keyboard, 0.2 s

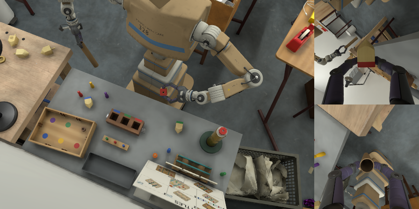R -438 1216 866, 8 96 -27, -16 28 95, 28, tips 0 -22 145, 0 22 146. L 63 1209 547, -82 47 34, 6 65 -75, 31, tips 0 24 145, 0 -24 146. Base. Camera 2100, 2 93 36, 100 -2 0

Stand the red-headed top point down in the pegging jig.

R> a9 r44 s6 k1 q7 j5 x15 L> a41 r8 s30 k7 e5 j6 x15
